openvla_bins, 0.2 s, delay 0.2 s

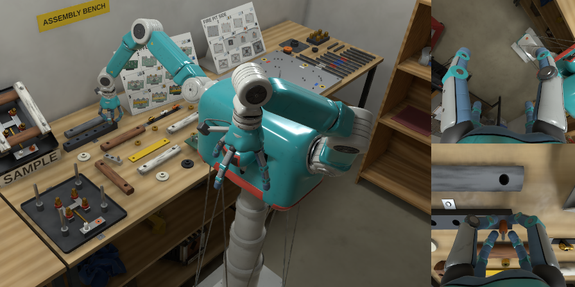R -458 -106 2022, -6 78 62, 100 3 6, 29, tips 0 -21 123, 21 0 123, 0 22 123, -21 0 123. L 55 56 1012, -7 79 61, -73 -46 51, 126, tips 0 73 123, 73 0 123, 0 -73 123, -73 0 123. Base. Camera 1240, 6 -79 -62

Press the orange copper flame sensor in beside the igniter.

128 128 128 128 128 128 33 128 131 128 126 128 128 128 126 128 131 128 128 128 128 128 128 128 128 255 128 128 128 128 128 128 128 128 128 128 128 128 128 128 128
